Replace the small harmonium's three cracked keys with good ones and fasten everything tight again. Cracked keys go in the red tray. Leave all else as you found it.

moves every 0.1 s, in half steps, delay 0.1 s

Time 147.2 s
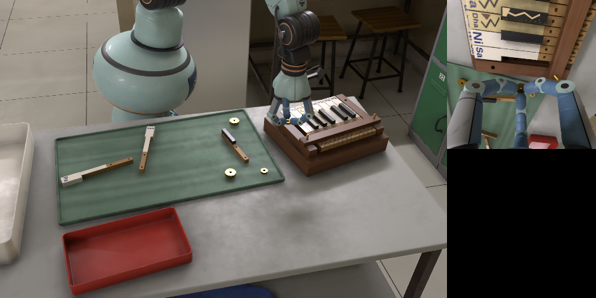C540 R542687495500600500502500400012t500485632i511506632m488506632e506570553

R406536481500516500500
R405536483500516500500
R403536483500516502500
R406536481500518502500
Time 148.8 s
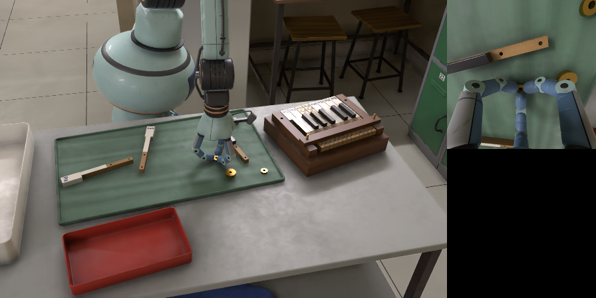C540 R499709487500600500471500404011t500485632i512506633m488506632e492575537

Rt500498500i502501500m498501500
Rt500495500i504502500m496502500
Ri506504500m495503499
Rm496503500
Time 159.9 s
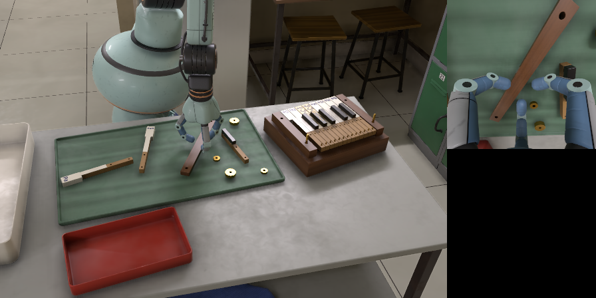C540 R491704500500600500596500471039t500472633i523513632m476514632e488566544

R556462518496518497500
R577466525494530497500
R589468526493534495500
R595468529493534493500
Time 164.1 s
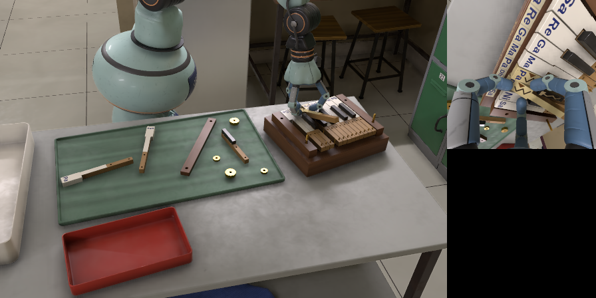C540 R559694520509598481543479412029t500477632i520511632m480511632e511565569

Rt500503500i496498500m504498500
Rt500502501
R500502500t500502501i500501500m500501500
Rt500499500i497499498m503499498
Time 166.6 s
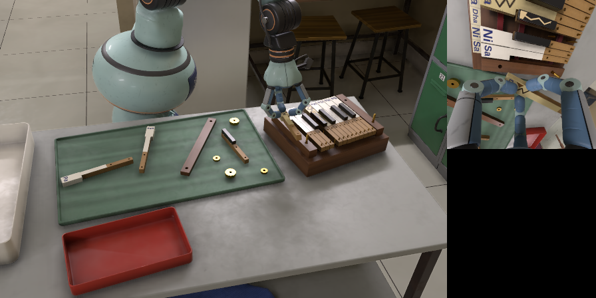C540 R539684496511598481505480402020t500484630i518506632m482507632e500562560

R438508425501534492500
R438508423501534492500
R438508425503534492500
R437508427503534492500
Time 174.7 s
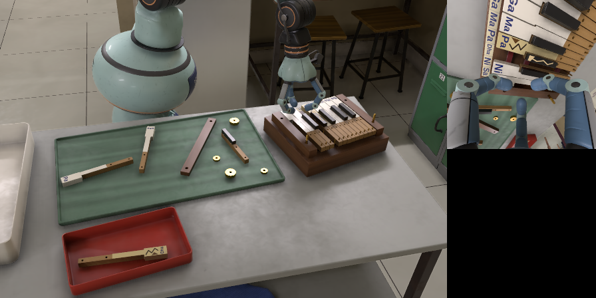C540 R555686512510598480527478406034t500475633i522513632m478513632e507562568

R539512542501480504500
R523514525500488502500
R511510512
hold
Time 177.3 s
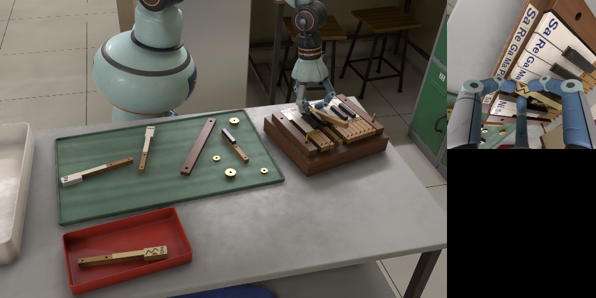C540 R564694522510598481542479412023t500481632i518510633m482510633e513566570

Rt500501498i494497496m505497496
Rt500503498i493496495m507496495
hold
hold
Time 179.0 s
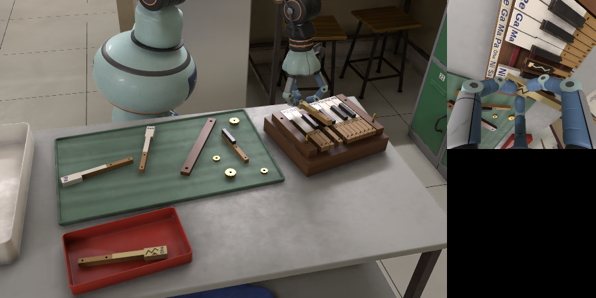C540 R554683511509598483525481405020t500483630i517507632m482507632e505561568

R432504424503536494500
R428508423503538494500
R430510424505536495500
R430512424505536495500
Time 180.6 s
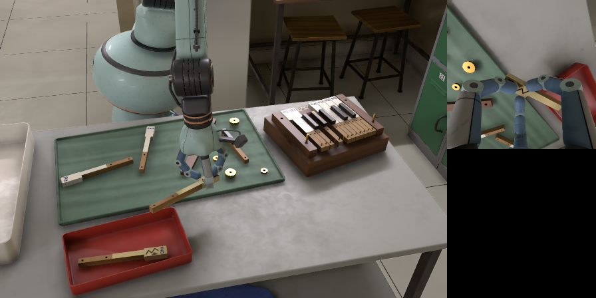C540 R491691444509599489423500437020t500483630i517507632m482507632e480583525

R430512424505536497500
R431512426505536497500
R437510431502534498500
R444508438502530498500
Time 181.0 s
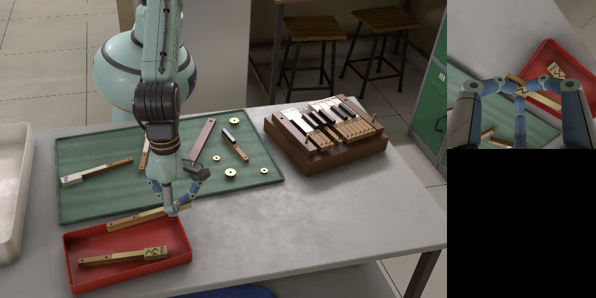C540 R475694427509599491408505461020t500483630i517507632m482507632e471598514

R458506452502522498500
R472506466500514498500
R486502482
R497500495498502500500
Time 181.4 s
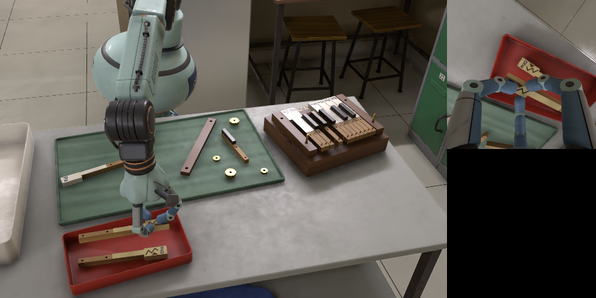C540 R465696416509599491403507478020t500483630i517507632m482507632e463616507

hold
hold
hold
hold
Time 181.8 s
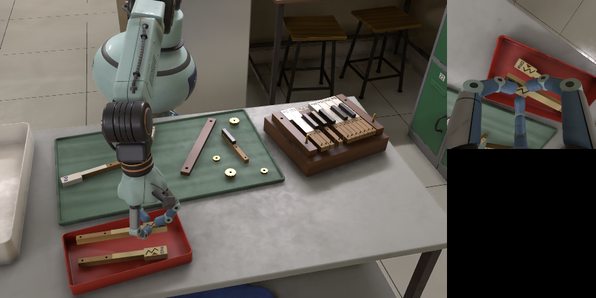C540 R465695416509599491403507478020t500483630i517507632m482507632e463616507

hold
R500514500503498496500
R500532500503496492500
R498542500503498494500
R500542500
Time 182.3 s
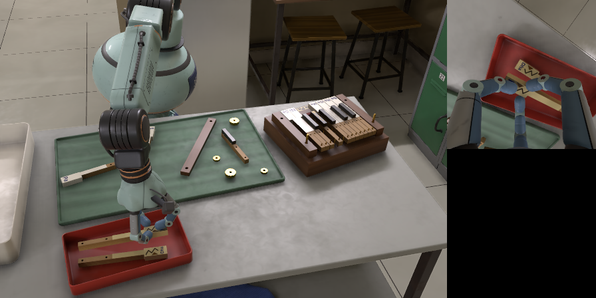C540 R465700416512599492403510477020t500483630i517507632m482507632e462619506

R502534500
R500522500
R498516500
R500510500m507499497
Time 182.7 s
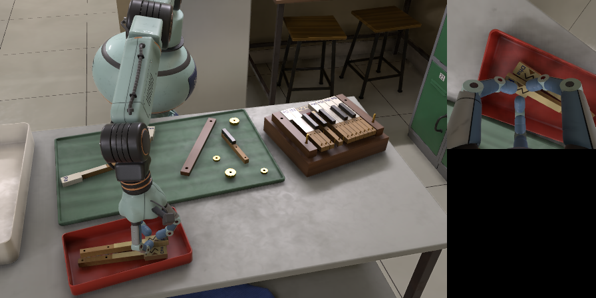C540 R465707416512599493403510477020t500483630i517507632m482507632e461625505

hold
hold
R500500500
hold
hold
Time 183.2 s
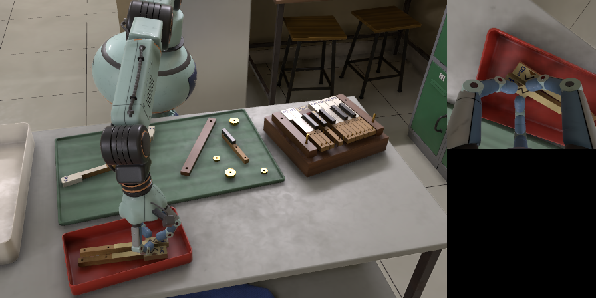C540 R465707416512599493403510477020t500484630i517507632m482507632e461625505

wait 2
Ri493499497
Rt500497501i496501498m504501498
Rt500494502i501504500m499504500
Rt500492503i504505501m496505501
Ri504505501m496505501
hold
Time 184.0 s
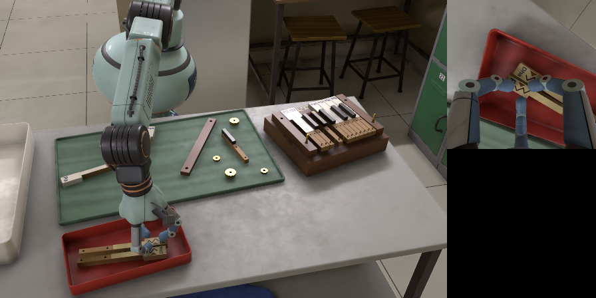C540 R465707416512599493403510477031t500476632i520511632m480511632e461625505

Rm499501500
hold
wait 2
R498490500
R498480500
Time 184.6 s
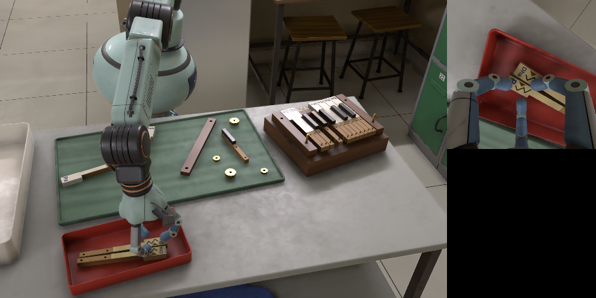C540 R465707416512599493403510477034t500475633i521512633m479512632e461625505

R500474500
R500474502
R497472504502500500500
R493470505504500503500
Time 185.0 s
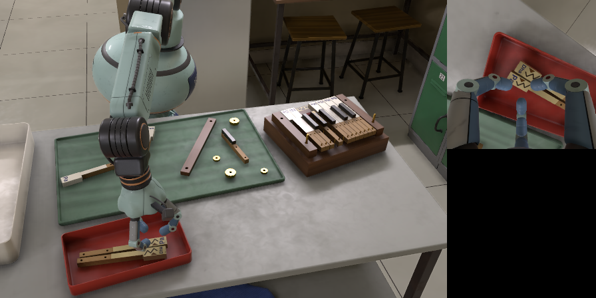C540 R465702416512599493403510477034t500475633i521512633m479512632e461621506

R485472508505500509500
R478474511507500511500
R485484508
R495496503502500502500
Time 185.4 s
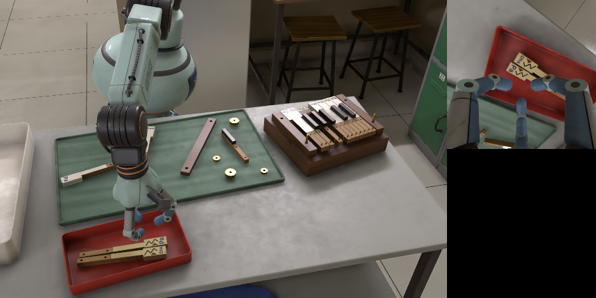C540 R461695418507600496403506478034t500475633i521513633m479512632e461619506

hold
hold
hold
hold
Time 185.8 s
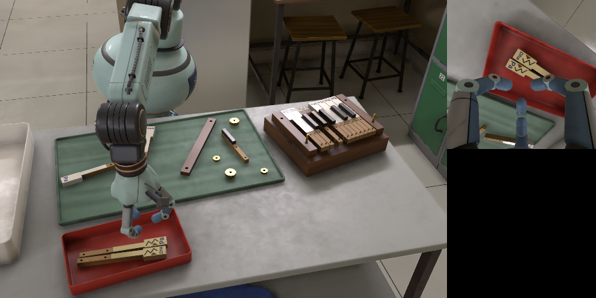C540 R461695418506600497403506478034t500475633i521513633m479512632e461619506

Rt500489506i510505507m490505507
Rt500461511i534519513m466519513
Rt500438504i559534504m441534504
Rt500433490i562536489m438536489
Rt500455485i543525483m457525483
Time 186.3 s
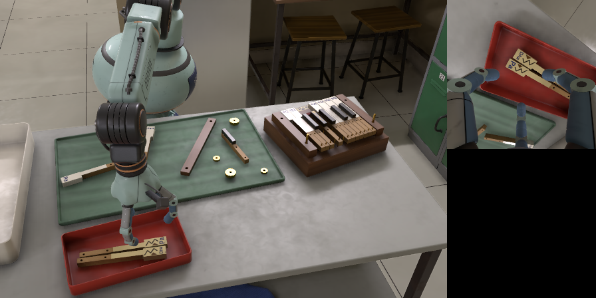C540 R461695418506600497403506478105t500439644i552530646m448530646e461619506

Rt500476487
hold
Rm497502498
R502498502500498500500t500506505i494497504m506497504
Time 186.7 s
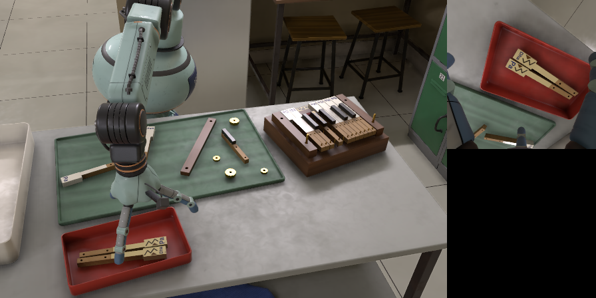C540 R461695418506600497403506478142t500392628i594554630m406554630e461619506

R516496512500494502500t500512509i489494508m511494508
R535496527498488502500t500511509i489494508
R555492544497480504500t500512509i490494508m509495507
R567490554499476506500t500503502i498499501m502499501
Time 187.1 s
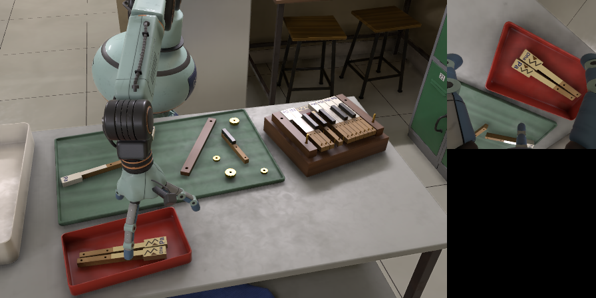C540 R465695421506600496404505473142t500401635i586550636m414550636e464611508

R577488559499474506500t500507504i493496504m508495505
R580488562499472504500t500501500i496498502m504498502
R580488564499472504500t500505503i490494506m509495506
R580490562499472506500t500500501i500500501m500500501
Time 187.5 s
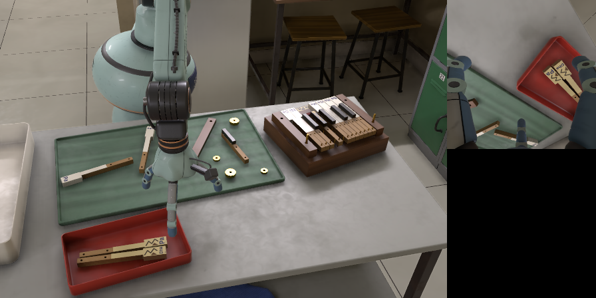C540 R483692435503600496412500452142t500408640i578545641m421545641e478592519

R580490562501472506500t500502501i497498502m503498502
R578490561501472504500t500498499i503502499m498501499
R578490563501472504500t500499500i502501499m498501499
R576488561501472504500
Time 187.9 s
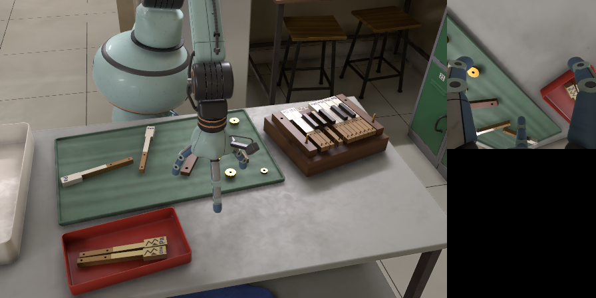C540 R501690449499600495425496434142t500409641i577545642m423544642e489583528

R580488562501472506500
R580490562501472506500
R580490562501472504500
R576490561501472504500
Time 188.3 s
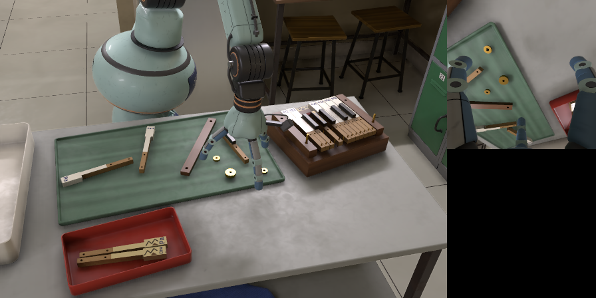C540 R516688461496600495439494421142t500408641i578545642m421545642e496579535

R578490561501472504500
R578488561503472505500
R577488559503472506500
R580490562501472506500
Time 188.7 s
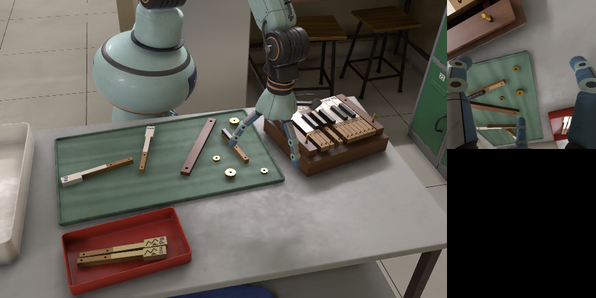C540 R536685476493600495460492409142t500408641i578545642m421545642e506576545

R580494562503472505500
R578496561503472505500
R573498554503474505500
R562500549503478505500
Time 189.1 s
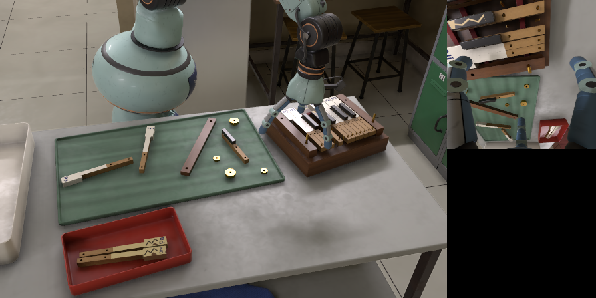C540 R551684488490599494479492403142t500408641i578545642m421545642e512576550

R547500537502484502500
R533500527502488502500
R516500512
hold
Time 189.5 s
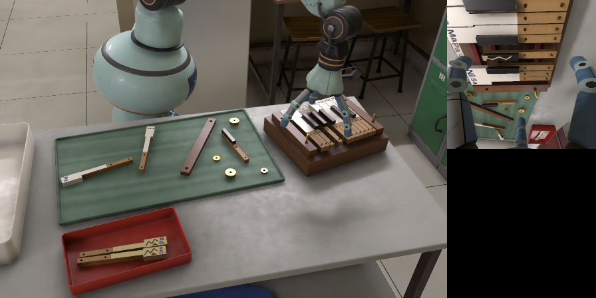C540 R562684496488599494492493401142t500408641i578545642m421545642e517578554

R500500500500500498500
hold
hold
hold
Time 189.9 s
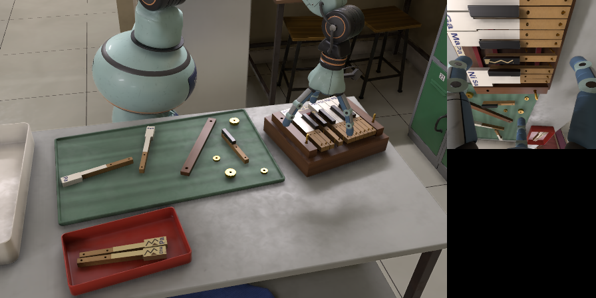C540 R563684497488599494493494400142t500408641i578545642m421545642e517578554

hold
R496514499
R494526497
R496528497
R498524500
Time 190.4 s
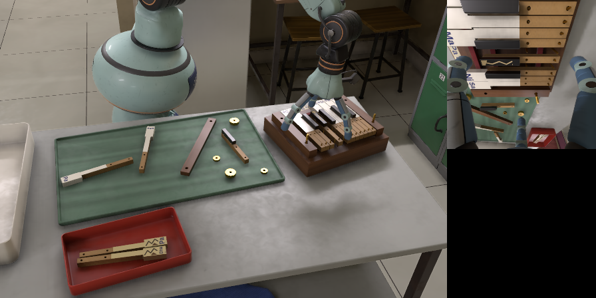C540 R562687497488599494493494400142t500408641i578545642m421545642e518579554

R498522500
R500516500
R500512500
R500512500
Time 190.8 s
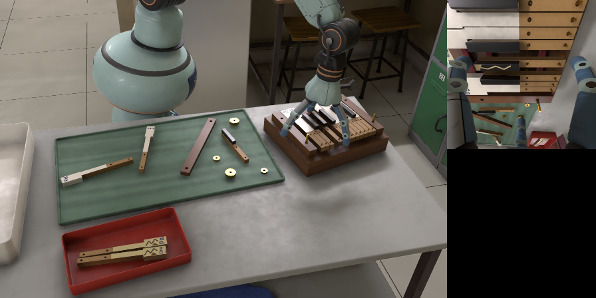C540 R562692497488599494493494400142t500408641i578545642m421545642e519581552

hold
hold
hold
Rt500514505i490494505m511494505
hold
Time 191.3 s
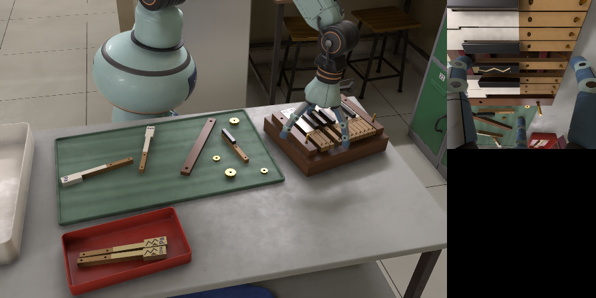C540 R562693496488599494493494400142t500411643i577544642m423544642e519581552

Ri491495504
Rt500495498i502501499m505497502
Rt500497499i498497501m508495503
Rt500501501i494495503m510494504
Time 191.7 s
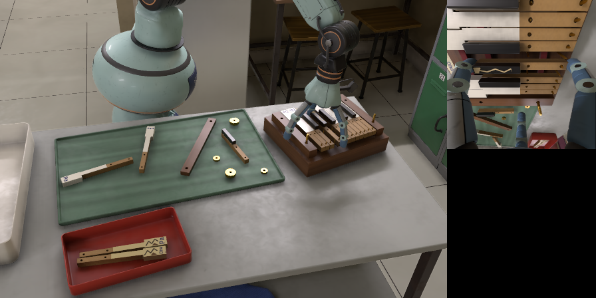C540 R562693496488599494493494400142t500414644i573543644m434538647e519581552

Ri494496503
Rt500512505i488493505m512493500
Ri489493505
hold
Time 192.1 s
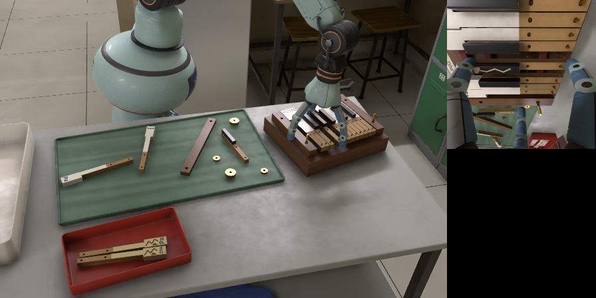C540 R562693497489599494493494400137t500416645i571543645m446531650e519581552

Rt500509504i491491505m501499500
R498498498t500506503i494493504m497502500
R498492498t500505502i496493503m495503499
R498486498t500508503i491491504m500500499
R500480498t500509503i489490505m503498500
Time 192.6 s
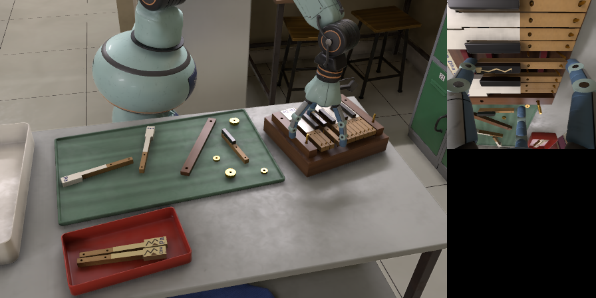C540 R562692497488599495493494400138t500416646i572543646m446531649e519581552

R500476500
R500472498t500506502i494497502m500500501
R499470496500502500500t500504500i503503497m487507499
R497468495t500503499m487508498
